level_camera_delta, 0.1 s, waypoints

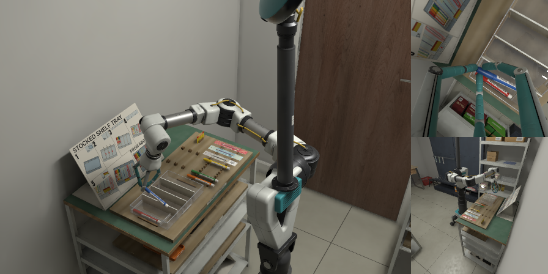R -259 1361 1542, -28 94 18, 80 33 -51, 11, tips 0 -11 199, 11 6 199, -11 6 199. Base. Camera 1491, 0 59 81, 100 0 0

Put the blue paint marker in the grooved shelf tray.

R500519501499500500489t500503499i491497497m510496497 B500500500
